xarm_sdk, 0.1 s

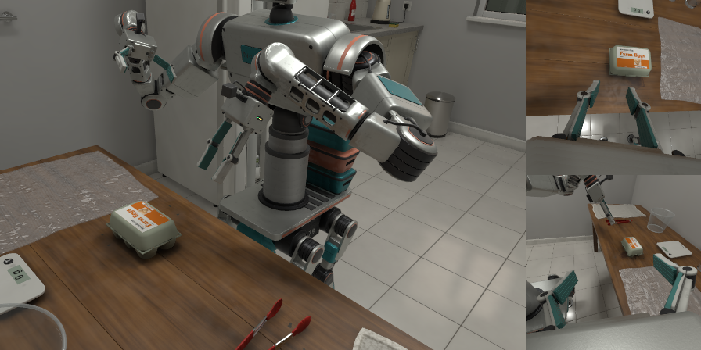R 446 -207 288, 31 86 -42, 94 -19 29, 144. L 574 223 185, 53 -16 -83, -19 -98 7, 56. Camera 1125 868 602, -66 -59 -45, -68 73 5
right.set_servo_cartesian([446.2, -206.6, 287.6, 144.9, -59.5, 109.7])
right.set_gripper_position(849)
left.set_servo_cartesian([574.0, 222.5, 184.5, 175.2, -33.6, -8.1])
left.set_gripper_position(332)

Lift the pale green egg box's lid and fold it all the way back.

right.set_servo_cartesian([446.0, -206.7, 287.7, 144.8, -59.6, 109.8])
right.set_gripper_position(850)
left.set_servo_cartesian([594.8, 174.4, 146.5, 177.6, -27.4, -4.3])
